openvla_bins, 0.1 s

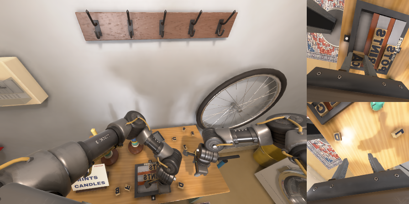R 251 395 622, 0 76 65, 16 -64 75, 60. L 36 485 613, -11 76 64, -12 -65 75, 33. Base. Camera 827, 0 -76 -65

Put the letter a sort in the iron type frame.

128 128 128 128 128 128 138 128 130 129 128 128 128 0 128 128 128
